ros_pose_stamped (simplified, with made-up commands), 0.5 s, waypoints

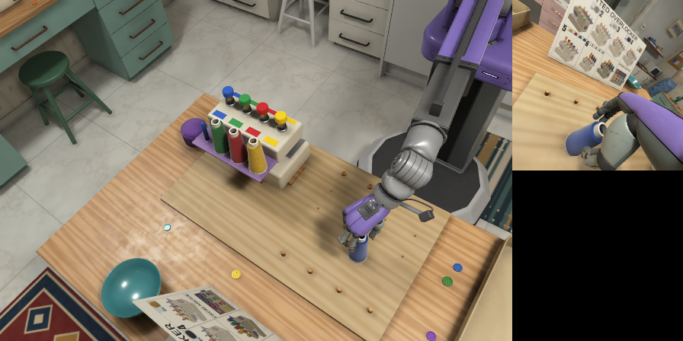R 804 95 103, 0 0 -100, 92 -40 0, 49, tips 15 15 122, 24 79 123, 6 80 123, -8 32 78, -18 32 70. Base. Camera 1230 266 1037, -37 -45 -81, -65 75 -11
pose: {position: {x: 0.8036, y: 0.0947, z: 0.1029}, orientation: {x: 0.836, y: 0.548, z: 0.000, w: 0.002}}
gripper: {position: 0.0491}
thumb: {thumb_x: 0.0151, thumb_y: 0.0155, thumb_z: 0.1221}
index: {index_x: 0.0239, index_y: 0.0792, index_z: 0.1227}
middle: {middle_x: 0.0059, middle_y: 0.0800, middle_z: 0.1231}
ring: {ring_x: -0.0083, ring_y: 0.0315, ring_z: 0.0778}
little: {little_x: -0.0185, little_y: 0.0320, little_z: 0.0702}
base: {forward: 0.0000, left: 0.0000, turn_left: 0.000}

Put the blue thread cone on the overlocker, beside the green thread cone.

pose: {position: {x: 0.8034, y: 0.0944, z: 0.1019}, orientation: {x: 0.836, y: 0.548, z: 0.000, w: 0.002}}
gripper: {position: 0.0388}
thumb: {thumb_x: 0.0151, thumb_y: 0.0205, thumb_z: 0.1221}
index: {index_x: 0.0239, index_y: 0.0742, index_z: 0.1227}
middle: {middle_x: 0.0059, middle_y: 0.0734, middle_z: 0.1231}
ring: {ring_x: -0.0082, ring_y: 0.0314, ring_z: 0.0775}
little: {little_x: -0.0182, little_y: 0.0320, little_z: 0.0711}
base: {forward: 0.0000, left: 0.0002, turn_left: 0.000}
